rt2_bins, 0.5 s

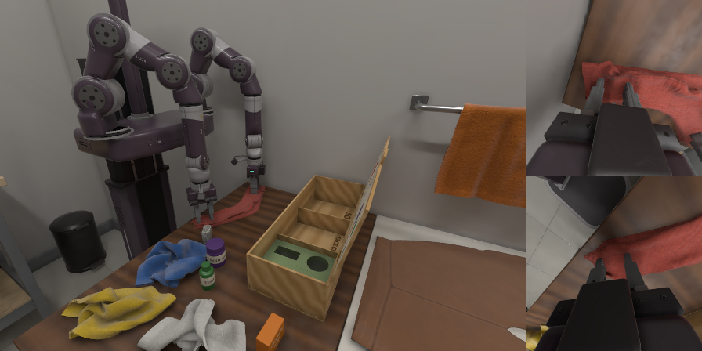R 238 -25 18, 0 1 -100, 57 82 1, 36. L 278 263 18, 1 0 -100, 31 -95 0, 36. Base. Camera 813 -585 532, -46 79 -41, 87 50 -1

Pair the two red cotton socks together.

0 127 127 128 127 128 128 156 128 130 128 128 128 128 157 128 128 128
